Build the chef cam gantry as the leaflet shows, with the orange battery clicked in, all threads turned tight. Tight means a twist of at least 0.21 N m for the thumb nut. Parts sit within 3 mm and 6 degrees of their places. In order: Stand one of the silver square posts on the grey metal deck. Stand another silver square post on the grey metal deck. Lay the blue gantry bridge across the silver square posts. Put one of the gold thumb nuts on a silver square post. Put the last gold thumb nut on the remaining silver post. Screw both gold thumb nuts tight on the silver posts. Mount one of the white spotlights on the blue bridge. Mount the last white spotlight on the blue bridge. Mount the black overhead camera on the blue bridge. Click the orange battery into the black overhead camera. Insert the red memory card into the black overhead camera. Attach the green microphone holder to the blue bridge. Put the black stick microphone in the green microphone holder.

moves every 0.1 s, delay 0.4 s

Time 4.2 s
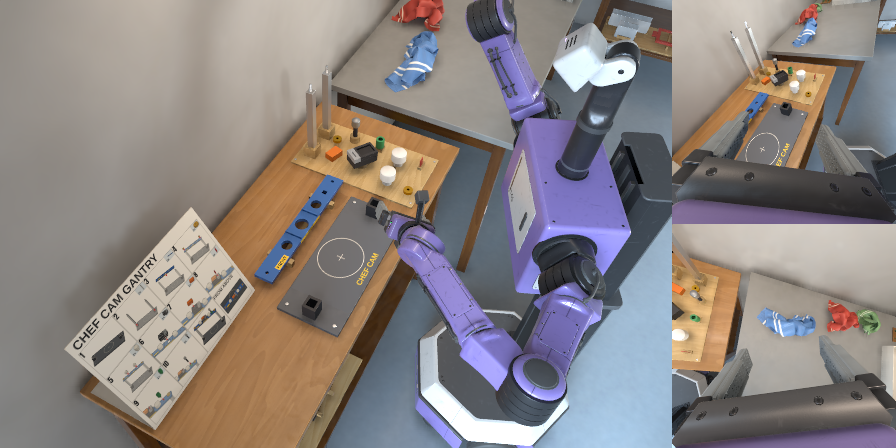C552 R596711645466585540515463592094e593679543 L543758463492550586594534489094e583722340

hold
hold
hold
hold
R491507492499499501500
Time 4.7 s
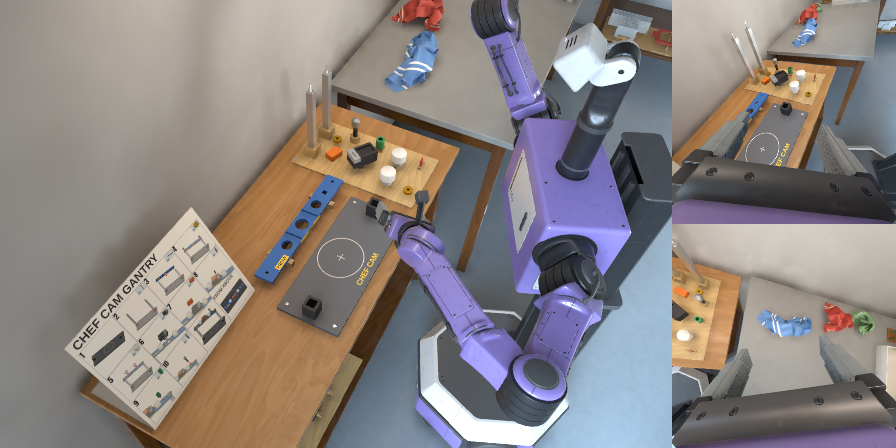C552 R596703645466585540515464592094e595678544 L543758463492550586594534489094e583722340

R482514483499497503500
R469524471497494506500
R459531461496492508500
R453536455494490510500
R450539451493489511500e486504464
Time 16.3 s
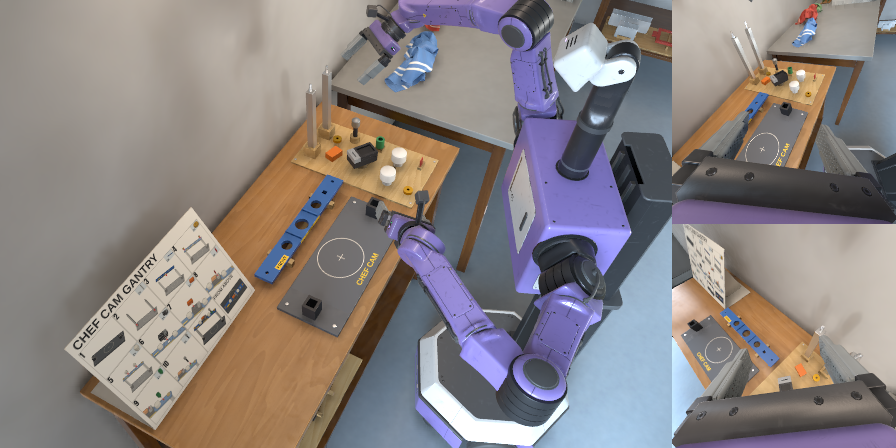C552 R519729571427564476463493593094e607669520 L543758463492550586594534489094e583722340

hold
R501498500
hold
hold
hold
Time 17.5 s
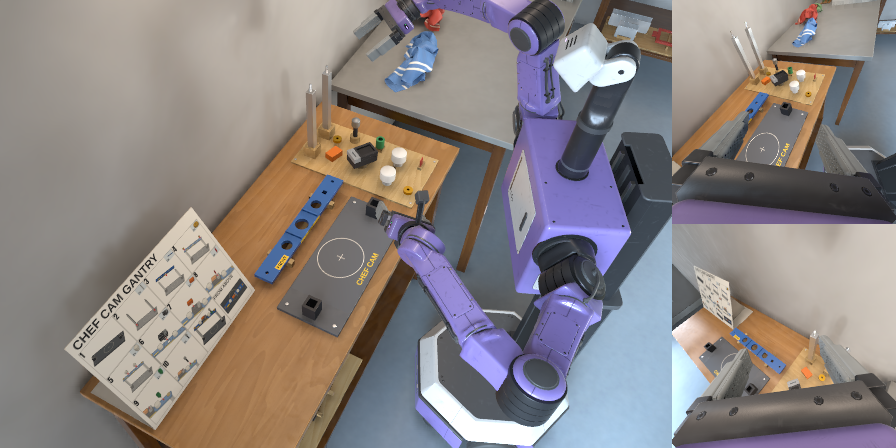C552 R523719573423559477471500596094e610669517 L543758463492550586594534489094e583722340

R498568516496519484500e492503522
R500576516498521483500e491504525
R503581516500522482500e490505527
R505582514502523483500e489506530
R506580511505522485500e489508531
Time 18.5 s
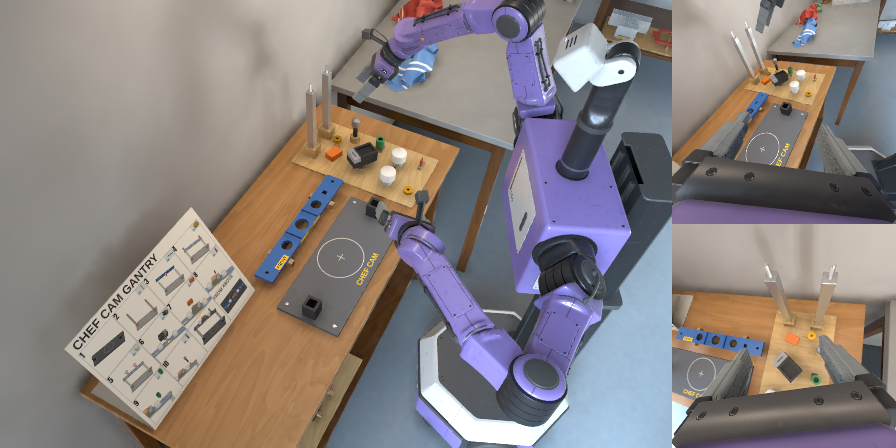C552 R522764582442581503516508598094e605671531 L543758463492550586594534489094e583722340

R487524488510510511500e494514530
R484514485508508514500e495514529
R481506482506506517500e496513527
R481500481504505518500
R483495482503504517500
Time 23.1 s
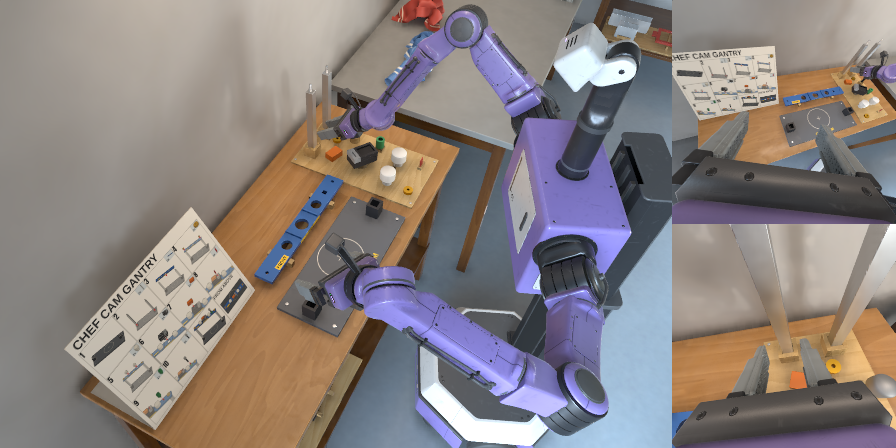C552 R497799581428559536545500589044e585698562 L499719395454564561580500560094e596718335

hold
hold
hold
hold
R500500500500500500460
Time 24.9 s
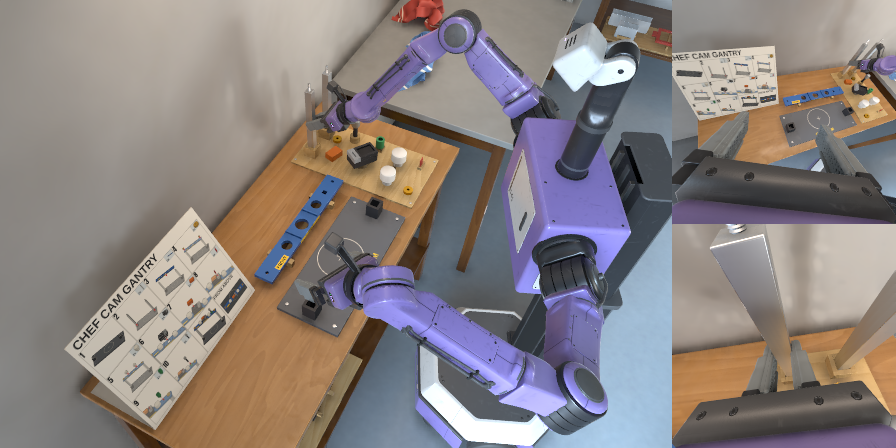C552 R487794585427559536544500590022e582699560 L499719396454564561580500560094e596718335

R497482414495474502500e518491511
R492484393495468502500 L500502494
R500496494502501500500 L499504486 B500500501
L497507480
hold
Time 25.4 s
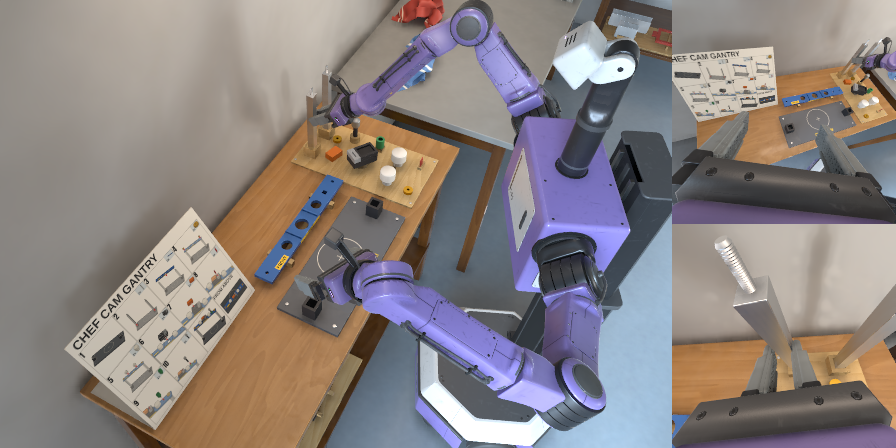C552 R490785579426559532537496593024e587690554 L498718399454565561580501560094e595718336

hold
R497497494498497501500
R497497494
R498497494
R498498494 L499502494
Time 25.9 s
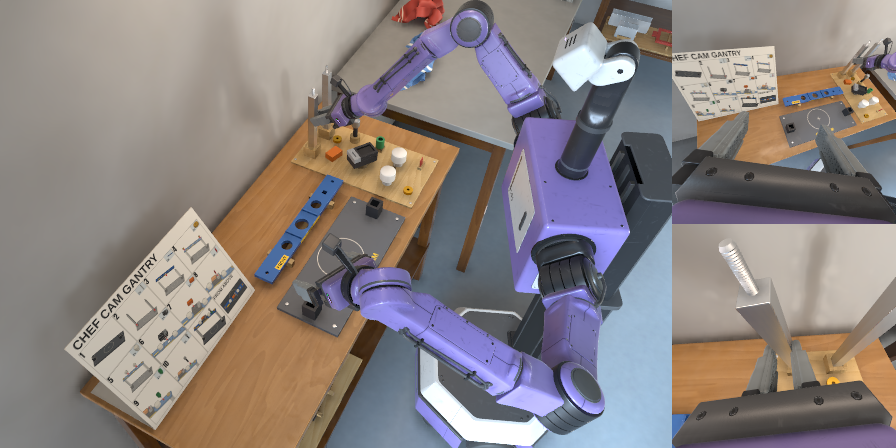C552 R491785579428559536539493592022e587689553 L497720395455564562580499560094e595719335

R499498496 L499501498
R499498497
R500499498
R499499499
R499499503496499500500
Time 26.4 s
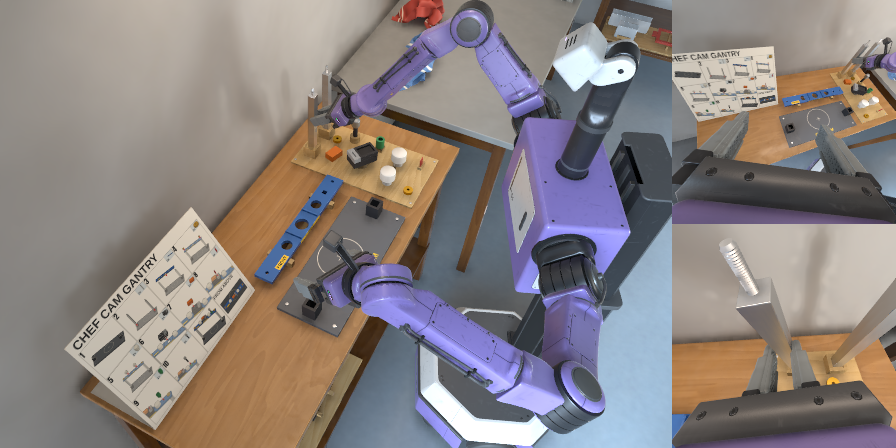C552 R491785579428559535539493592022e586690553 L498719397454564561580500560094e595718336

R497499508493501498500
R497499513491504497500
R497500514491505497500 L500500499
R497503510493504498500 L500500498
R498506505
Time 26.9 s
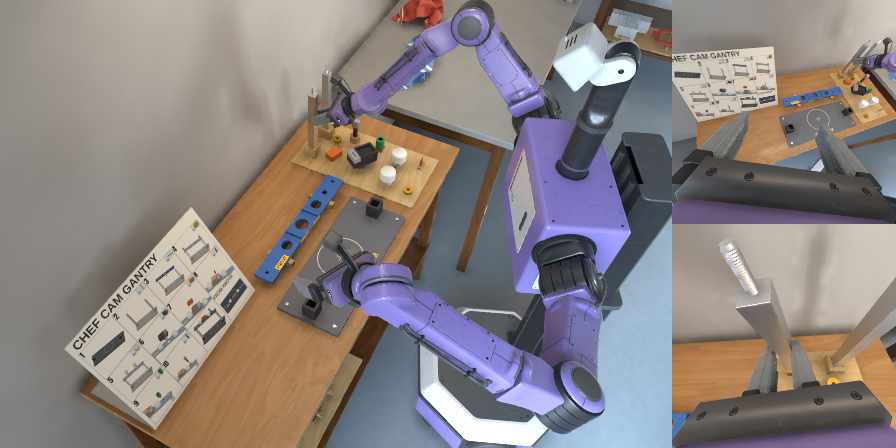C552 R491785579427560533538495592022e587690554 L498719397454564561580500560094e595718336

R498509502
R499511501499501500527
hold
hold
hold
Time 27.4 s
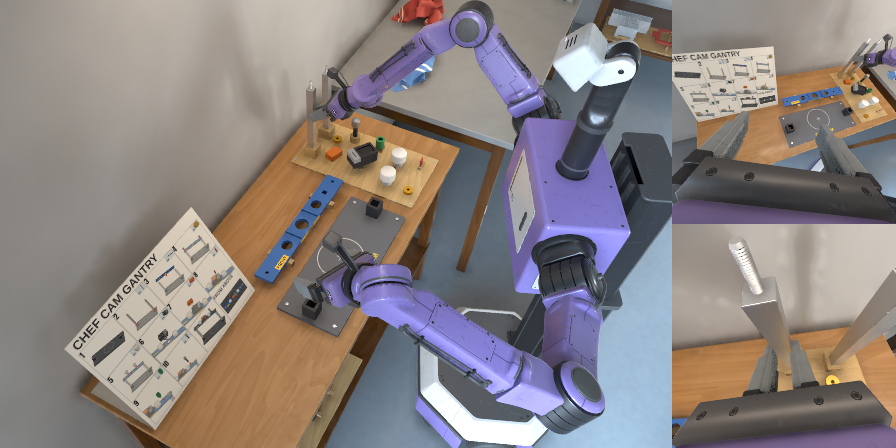C552 R490786584431565531542501591021e586690554 L498719397454564561580500559094e595718336

R500502500 L501500500
R499507500501499501500
R497514501501499503500
R496522502502500504500
R495526503502500506500
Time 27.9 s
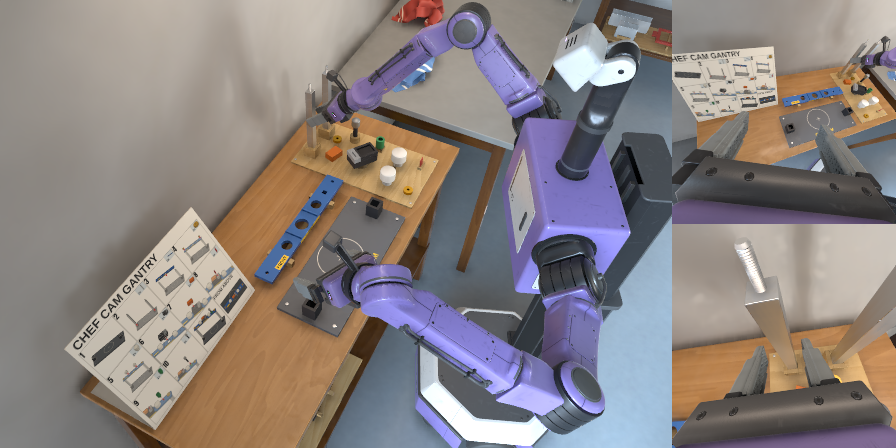C552 R490788584431565531543502590048e585692555 L498719397454564561580500559094e595718336

R495527503503500506500e493528520
R495525503503500506500
R496517502
hold
hold
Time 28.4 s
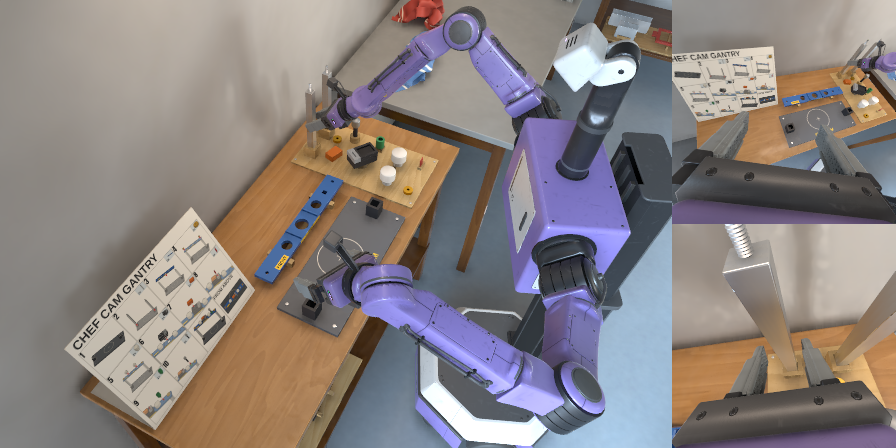C552 R489795584429562532543502590048e584697561 L498719397454564562580500559094e595718336

hold
hold
hold
hold
hold
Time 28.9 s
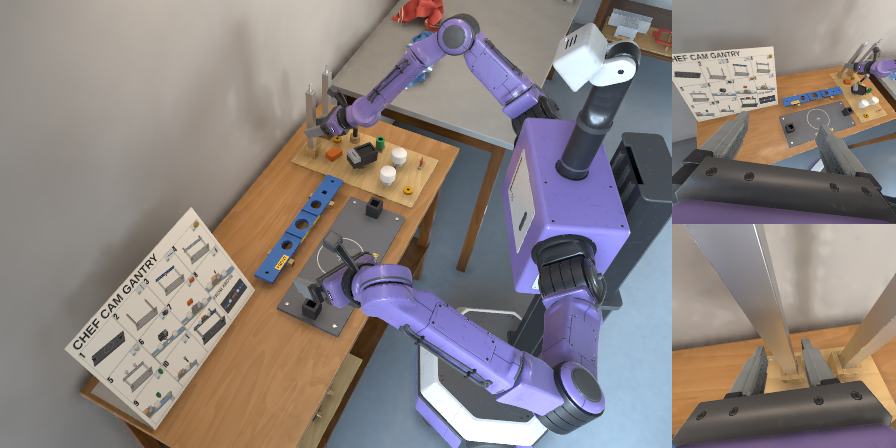C552 R487800585426558534542502591048e583704565 L498719397454564561580500559094e595718336

hold
hold
hold
hold
R501501500500502499500
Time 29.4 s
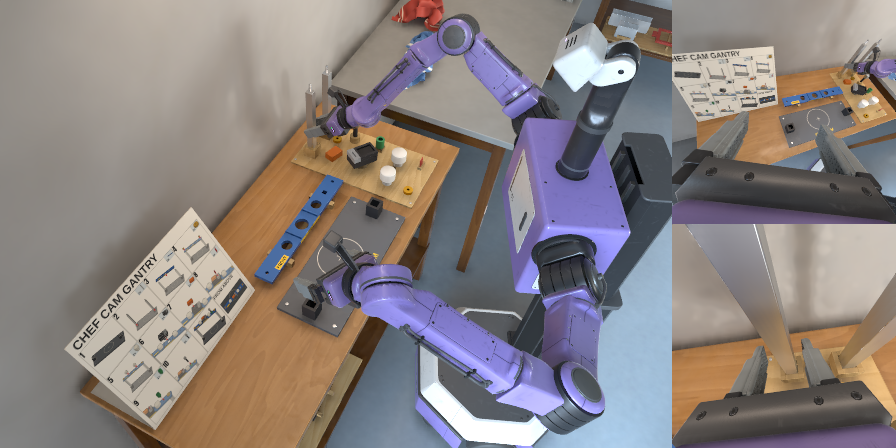C552 R487800585426558534542502591048e583704565 L498719397455564561580500559094e595718336

R501501500501503498460
R501501500501503498460
R500500500501502499460
R500500500500501500490
R500499501500500500490
R500494501500500500490
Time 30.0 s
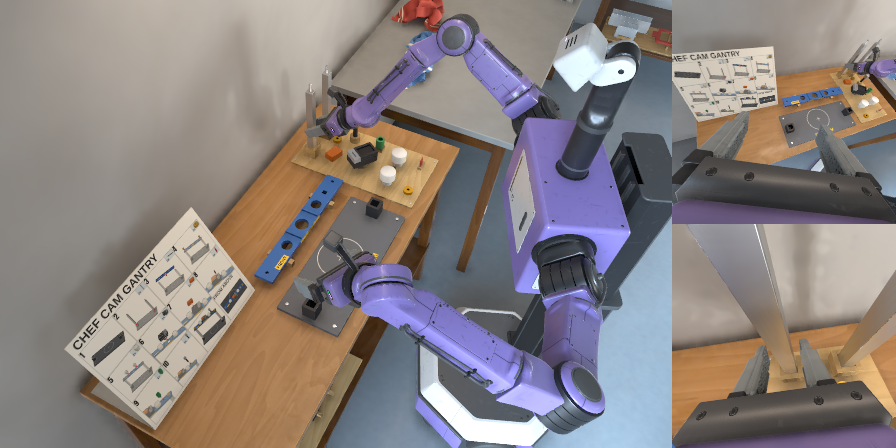C552 R488800585427559535544501590028e582704564 L498719397454564561580500559094e595718336

R500486501
R500476500500500500500
R501469500
R501466499
R501467500
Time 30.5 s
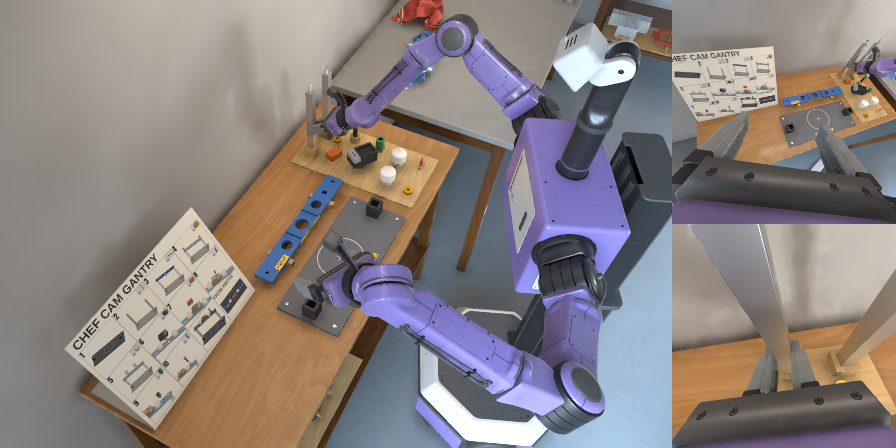C552 R487800585428559536545500589022e581703562 L498719397455564561580500559094e595718336

R500476500
R500485500
hold
hold
hold
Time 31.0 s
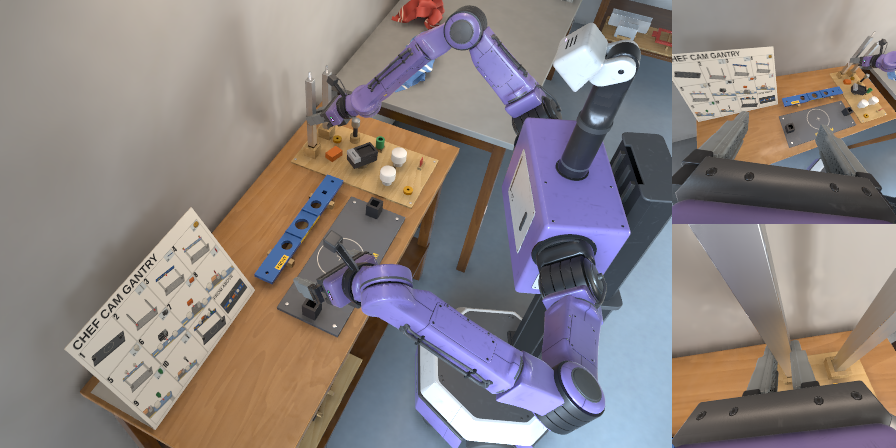C552 R488789585428559536545500589021e585696560 L498719397455564561580500559094e595718336

hold
R500495488500498500500
R500489475500495500500e503490491
R500483456500489500500e508485490
R500479442500484500500e513483492
R500477432500479500500e515484496
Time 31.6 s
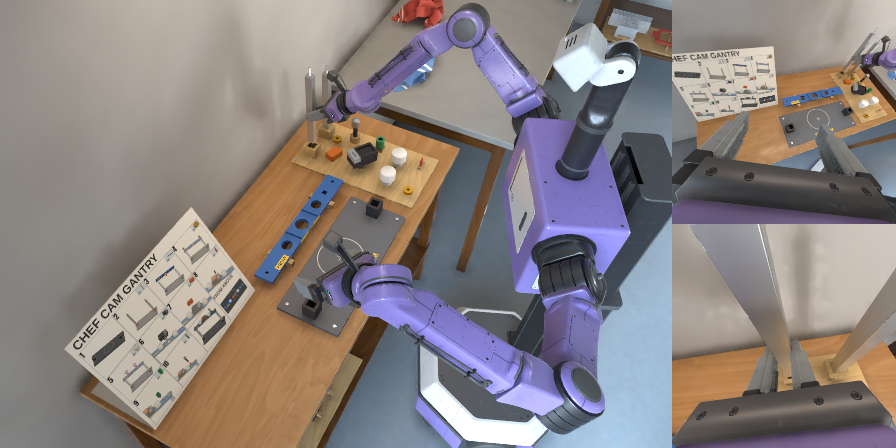C552 R488786585428559536545500589021e586694558 L498719397455564561580500559094e595718336

R500478426500476500500e516486499
R501480424500475500500e514489500
R501482422500474500500e511492501
R502484421500474501500e508495501
R502486421500474501500e504497501
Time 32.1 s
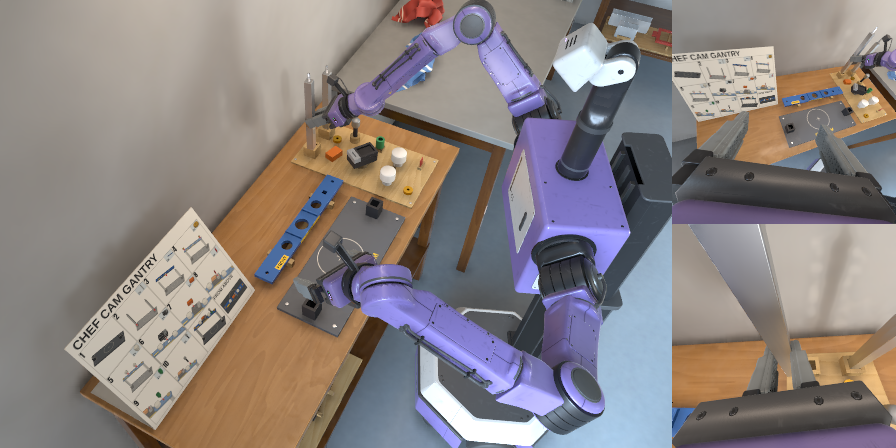C552 R487781570424559526532500595021e589689555 L498719397455564562580500559094e595718336

R502488420499474500500
R503490420499474500500
R503492420499474500500
R503494420500474500500
R504496420500474500500
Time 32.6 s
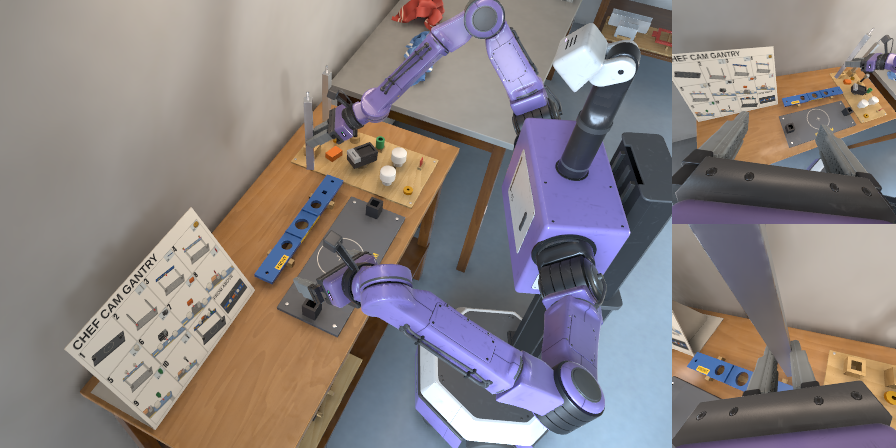C552 R488774538419559498497500600021e593685554 L498719397455564562580500559094e595718336

R504498420500473500500
R504500420499473500500
R505503421499474500500
R505505421499474500500
R505507421499474500500
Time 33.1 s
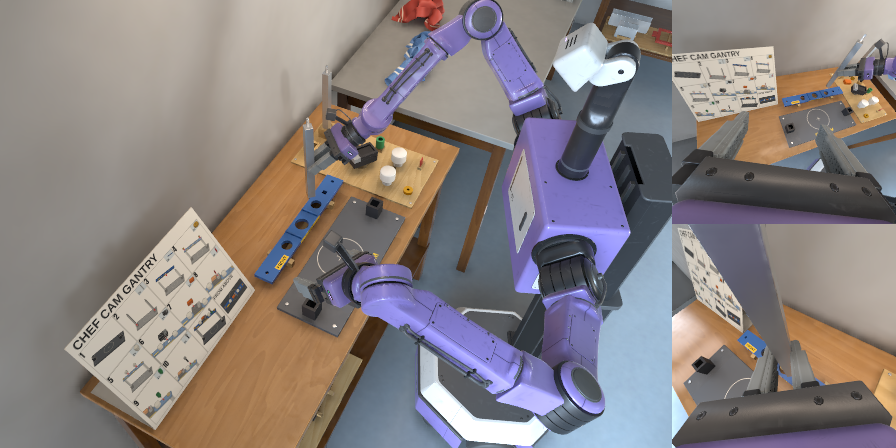C552 R488771511424559474467500595021e590687553 L498719397454564561580500559094e595718336

R505509421499474500500
R506510422499474501500
R506513424499475501500
R506515427499476501500e470536475
R505516434499480500500e473534473
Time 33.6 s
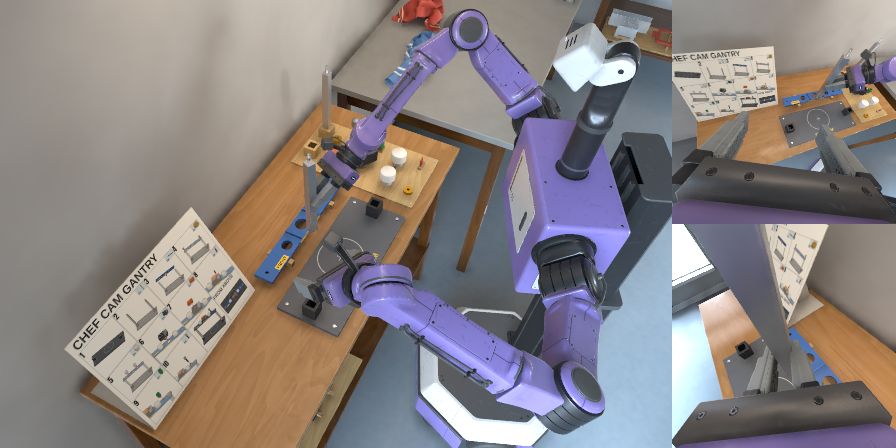C552 R490773481437560450438500578021e581693549 L498719397454564561580500560094e595718336

R504515443499485500500e478530473
R503513456500490500500e484522476
R502510468500494500500
R501507481
R501503490
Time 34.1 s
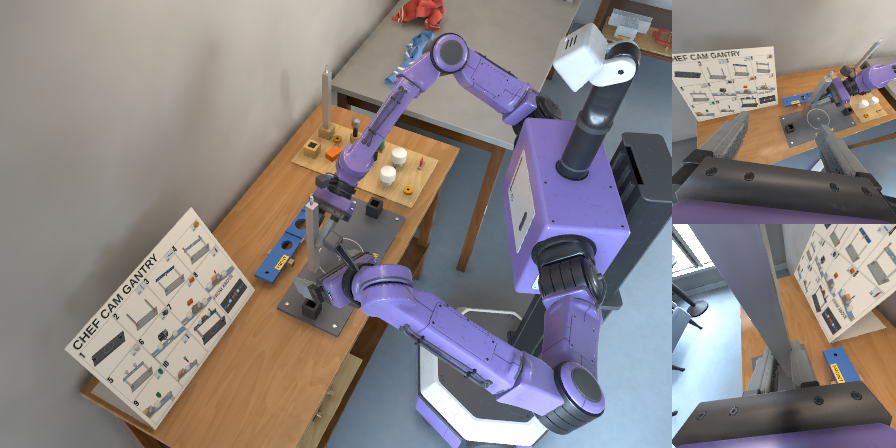C552 R492778450458559431415500553021e568706538 L498719397454564561580500560094e595718336

hold
hold
hold
hold
hold
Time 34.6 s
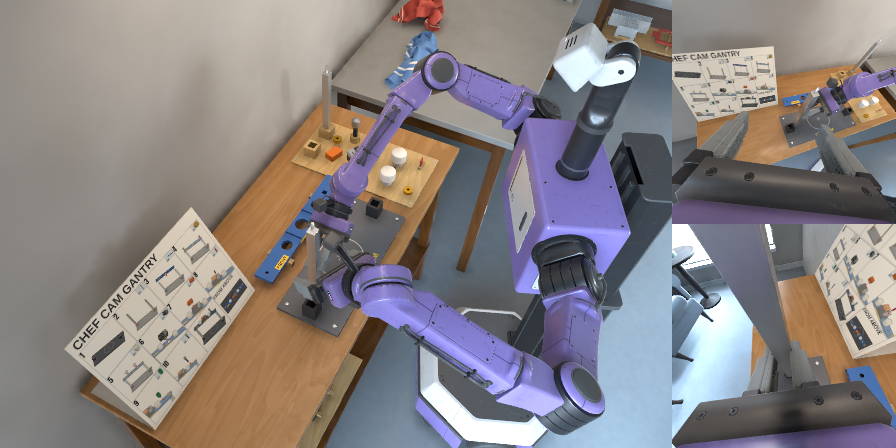C552 R493781440463559429411500546021e565710533 L498719397455564561580500559094e595718336

R497506495499499500500
R495512490
R494516488499498500500
R495517491
R497515495
R499513498
R501515500
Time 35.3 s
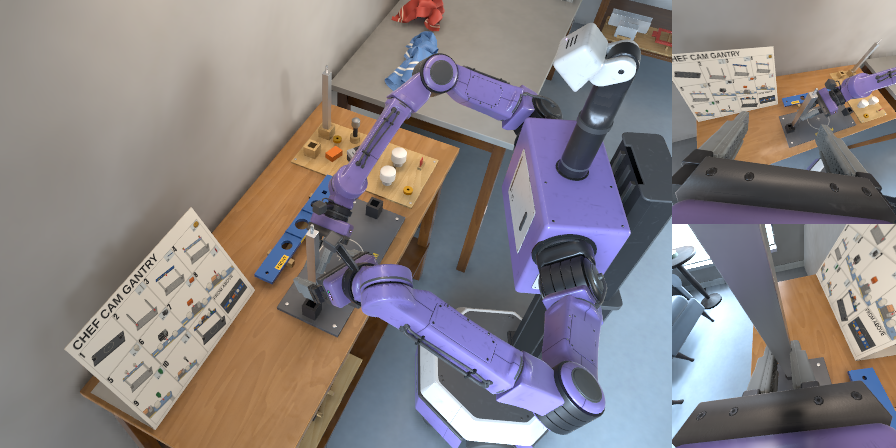C552 R492782439463559428411501546021e564712532 L498719397454564561580500559094e595718336

R501518500
R501523500
R501526500
R500525500
R501521500
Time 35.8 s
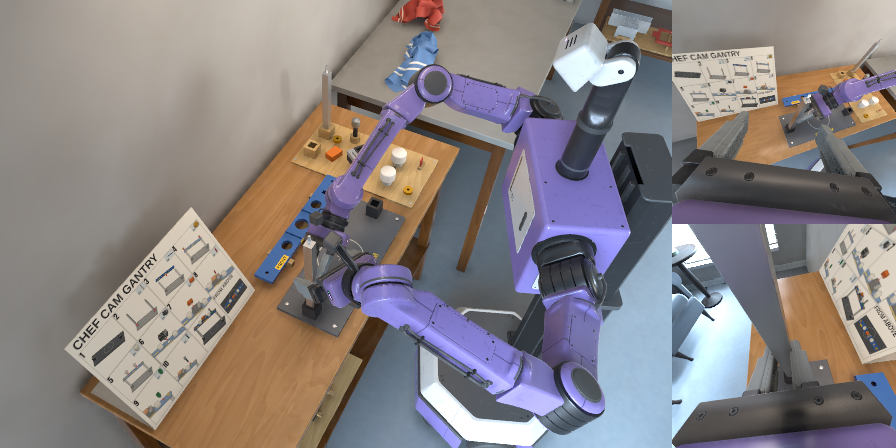C552 R491788436464559427411501545021e562718530 L498719397454564561580500559094e595718336

R501515500
hold
hold
hold
hold
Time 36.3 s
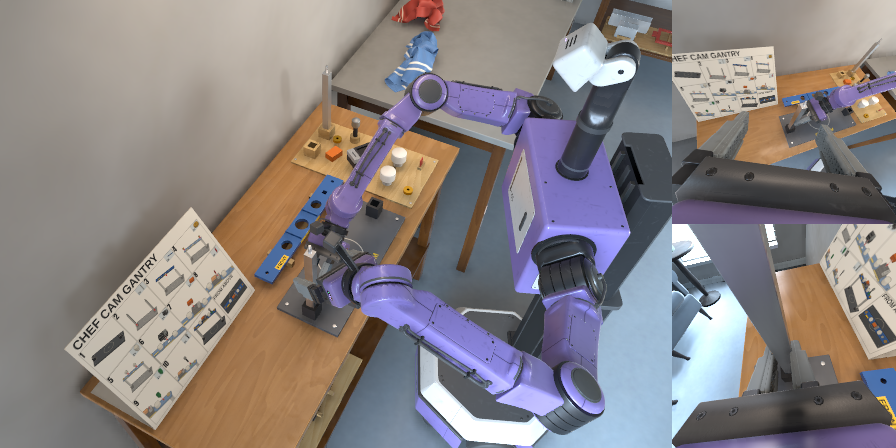C552 R491797436464559427411500545021e561724530 L498719397455564562580500559094e595718336

R501501500500500500512
hold
hold
hold
R502499506
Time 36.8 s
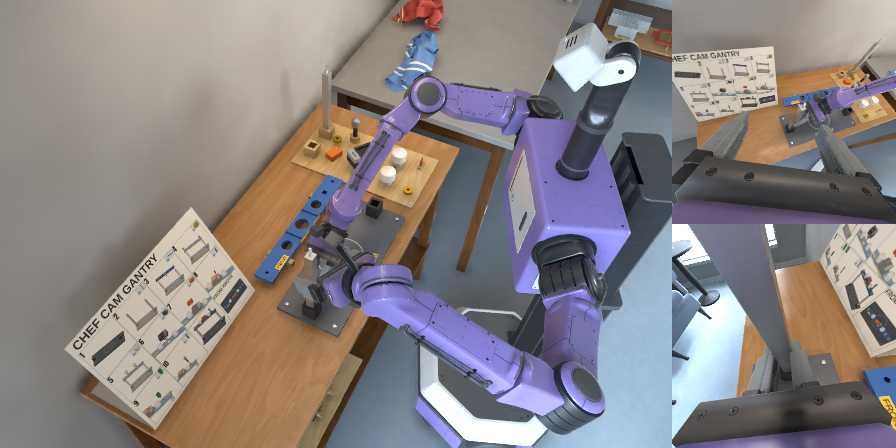C552 R491799436464558427411500545021e560726530 L498719397455564562580500559094e595718336

R507497515
R513491527
R518483536
R519475539
R519469536
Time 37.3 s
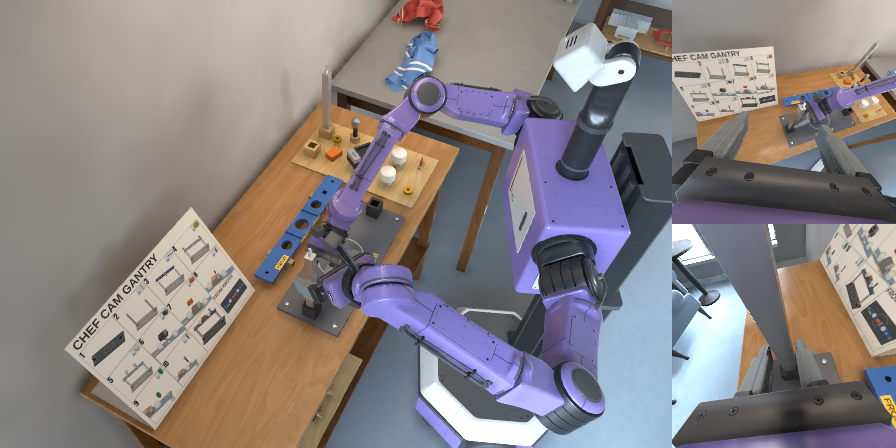C552 R491800437464558427411500545033e560726530 L498719396454564562580500559094e595718336

R516469529
R512473522
R508480514
hold
hold
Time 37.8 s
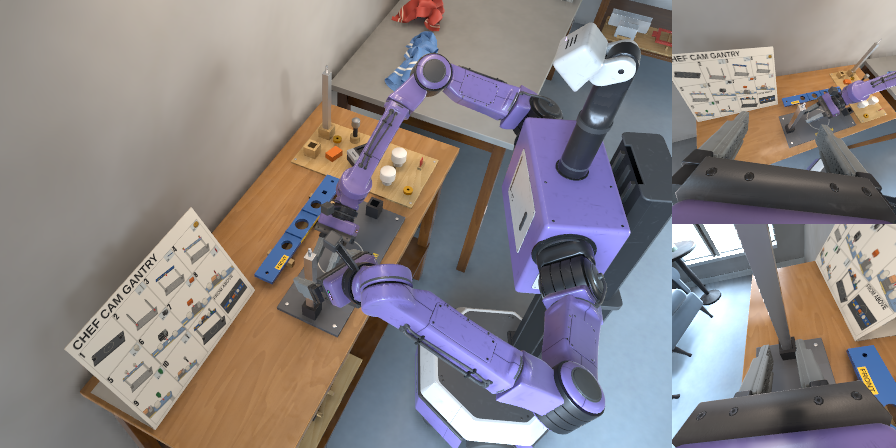C552 R498791451463558428411500545033e566716545 L498719397455564562580500559094e595718336

hold
hold
hold
hold
R499498501498501500500
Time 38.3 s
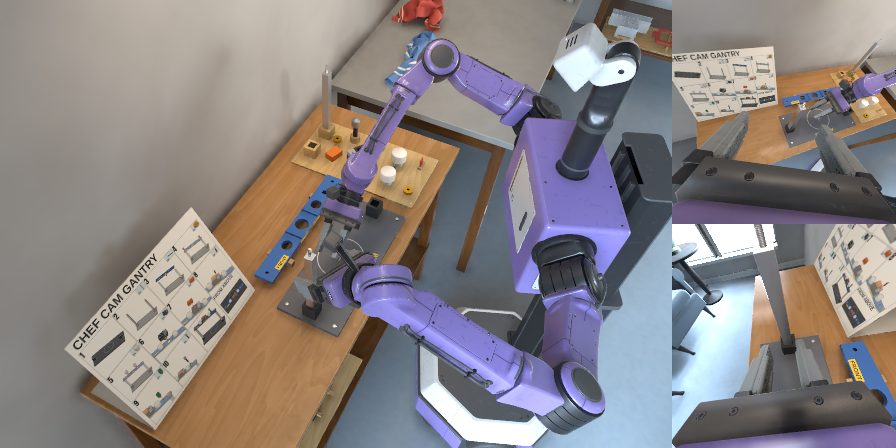C552 R500786454464558427411500545033e569712548 L498719397455564562580500559094e595718336

R497496502495504499500
R495492505490507499500
R491488510486511499500
R486484519482516499500
R481482531479521499500
R476482548478527499500
R472484568479532498500e530548555
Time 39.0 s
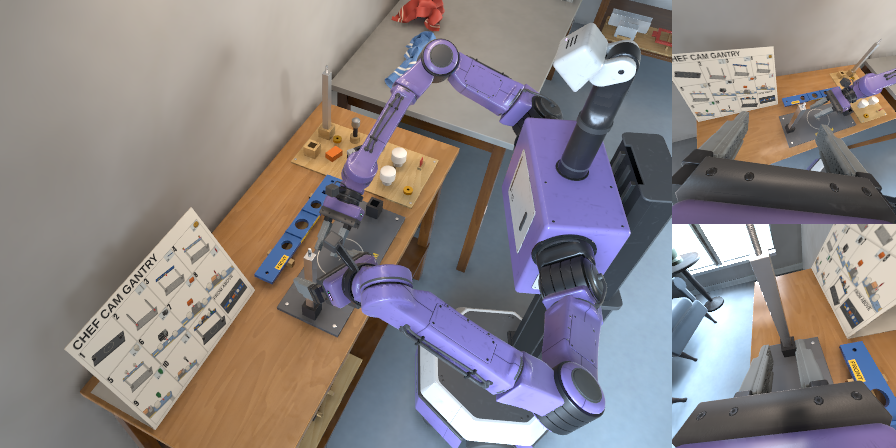C552 R499785455461555426413504549033e569714550 L498719396455564562580500559094e595718336

R471489590481537497500e540550557
R473496613484541496500e551550557 Le500500500
R481504633489544495500e563546556
R493512649494546493500e571539551
R508517659500546491500e578529545
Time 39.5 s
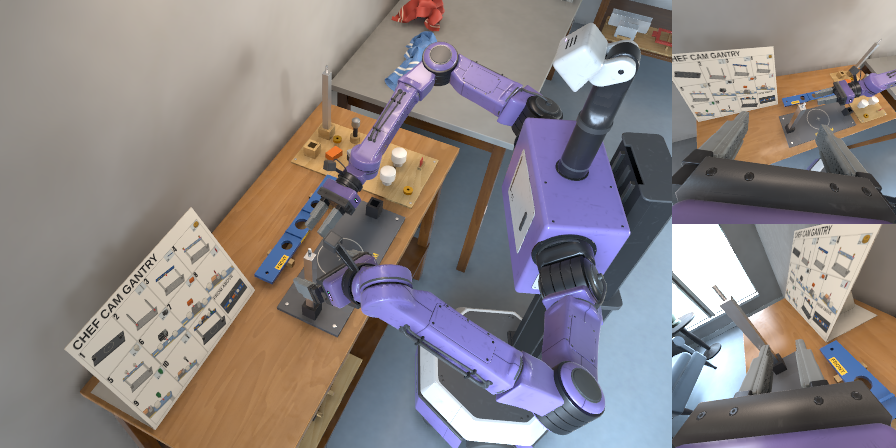C552 R490778473436534432435523572033e577731571 L498719397455564562580500559094e595718336

R525521662504544489500e582516538
R540520658509542487500e582506530
R553517648512539486500e578494522
R561511634514535485500e572485515
R564505616515530485500
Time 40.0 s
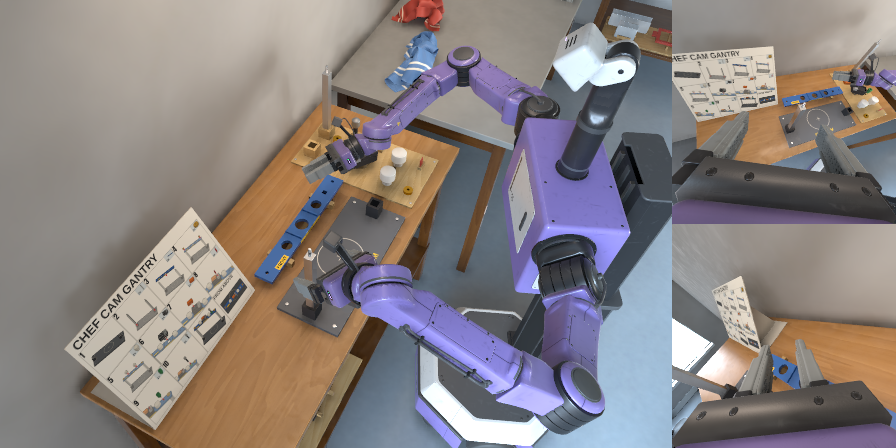C552 R487781527411537474487533593033e603745590 L498719397455564562580500559094e595718336

R563500597514525485500
R557496578513520486500e545476501 Le501500500
R548494560511516488500e535477498
R537495542509512491500e525480498
R524495526506508494500
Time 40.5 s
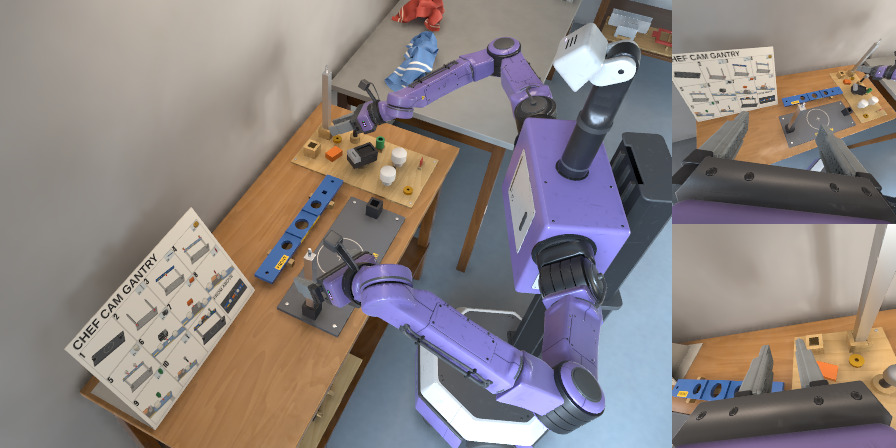C552 R507786573416552518531518594033e626742596 L498719397455564562580500559094e595718336

hold
hold
hold
hold
R499502501
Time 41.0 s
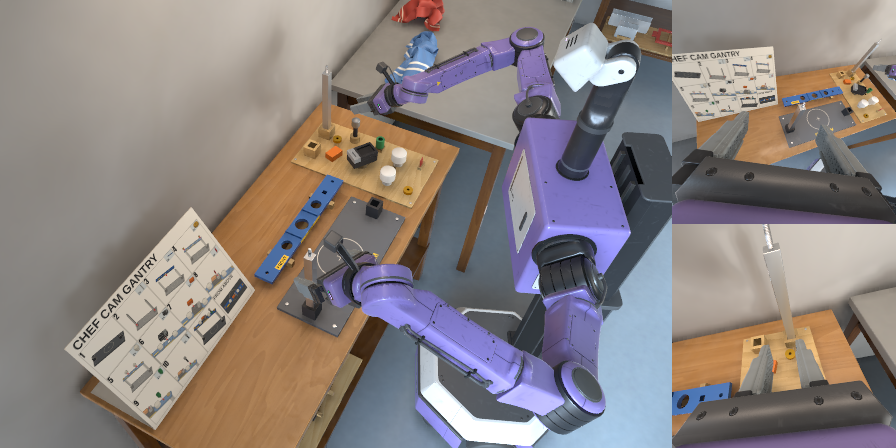C552 R523784593429558539549501587033e640734596 L498719397454564562580500559094e595718336

R492508504
R484515509500500500509
R476522513
R472525516
R475523514
R481518511
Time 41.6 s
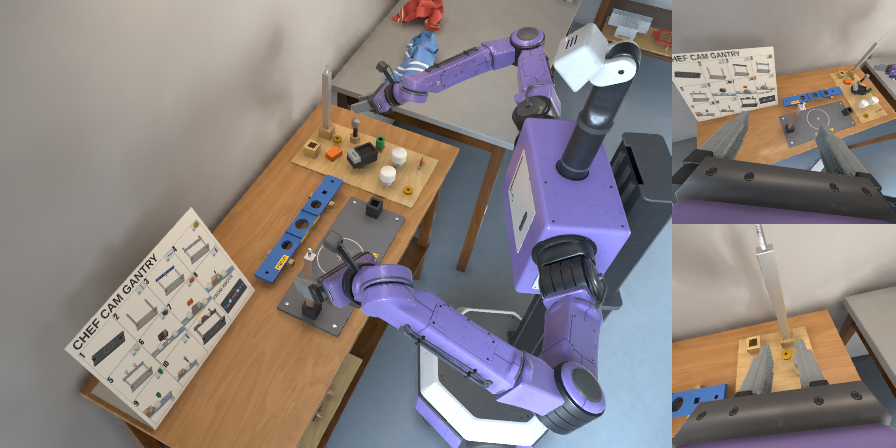C552 R522785595430559540550500587043e639735596 L498719397454564562580500559094e595718336

R488512506
hold
hold
hold
hold
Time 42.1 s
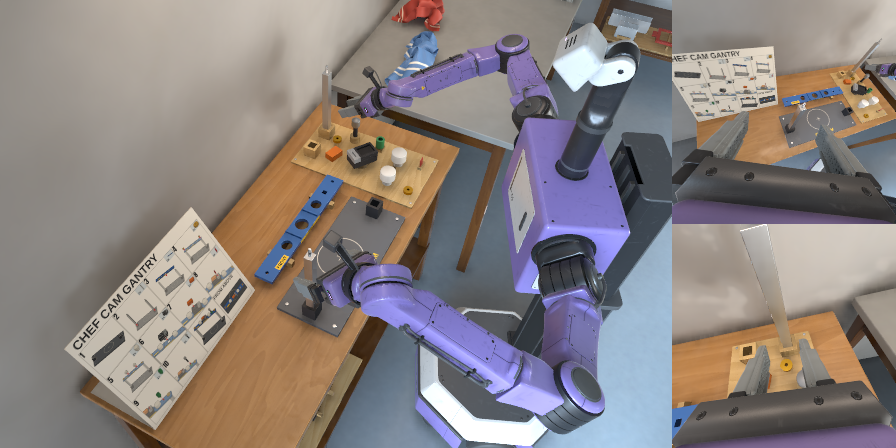C552 R513793600430559540550500587042e631740596 L498719397454564561580500559094e595718336

R495507504501498500500
R489514508501496500500
R482518512500495500500
R477518514
R475513514500497500500
R474507513
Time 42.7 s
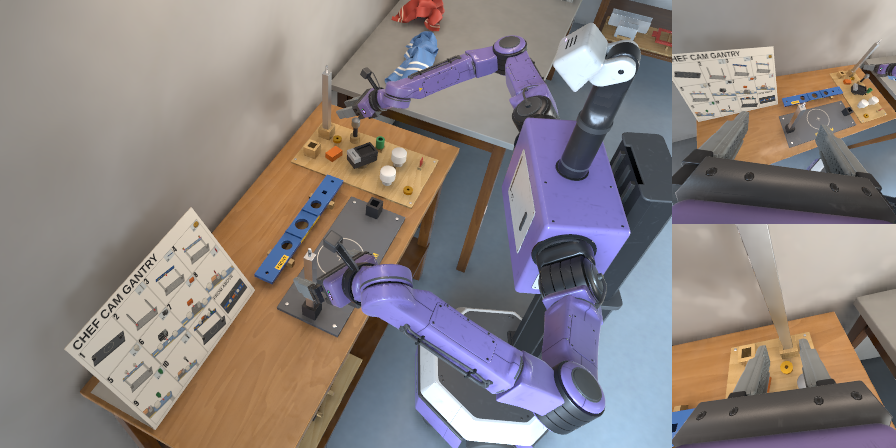C552 R512794600430559540549500587042e630741596 L498719397454564562580500559094e595718336

R477502511
R481500509
R488499506
hold
hold
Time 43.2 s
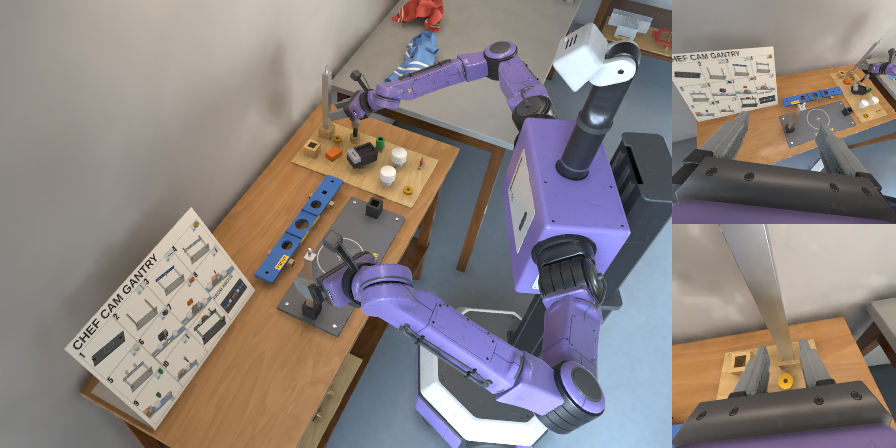C552 R503800605428559537545500589042e622746595 L498719397454564561580500559094e595718336

hold
hold
R500500500500500500460
R500500500500500500460
R500500500500500500475
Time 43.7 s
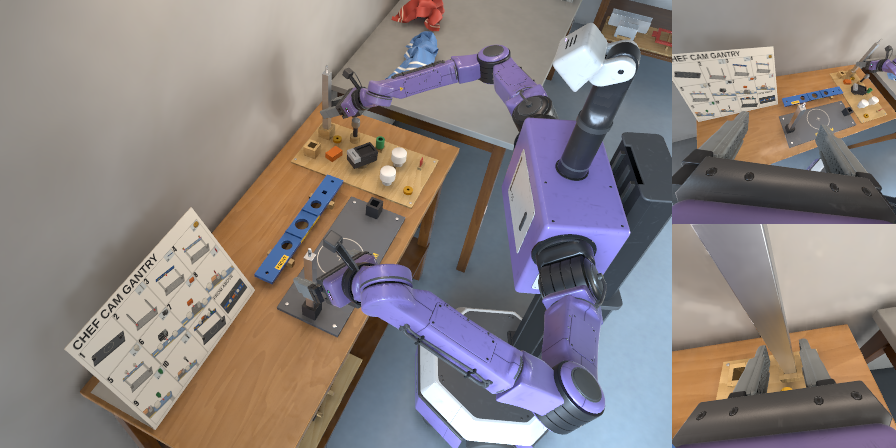C552 R499800607428559537545500589042e620747594 L498719397454564561580500559094e595718336

hold
R500497500
R500490500
R500481500
R500472500
R500467500
R500465500
